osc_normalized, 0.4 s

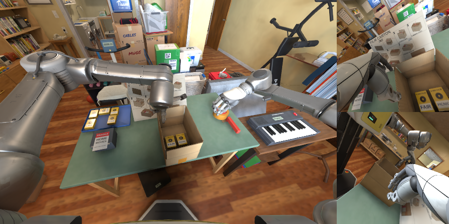R 555 -275 1032, -3 30 -95, -30 91 30, 10, tips 16 37 134, 25 63 135, 6 64 135, -11 64 131. L 533 38 1037, 1 -7 -100, -90 -44 2, 47, tips 12 -8 134, 17 -94 135, 7 -47 80, -11 -43 71. Base. Head 0 46. Camera 137 -3 1466, 70 0 -72, 0 -100 0

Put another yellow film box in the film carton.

[0.000, 0.000, 0.000, 0.000, 0.000, 0.000, 0.80, 0.000, 0.000, 0.000, 0.000, 0.000, 0.000, 0.000, 0.000, 0.000, 0.000, 0.000, 0.000, 0.284, 0.489, -0.023, -0.170, -0.134, 0.521, 0.20, -0.001, -0.010, 0.000, 0.000, 0.007, 0.000, 0.000, 0.003, 0.007, 0.000, -0.004, 0.001, 0.000, 0.000, 0.000, 0.000, 0.000]
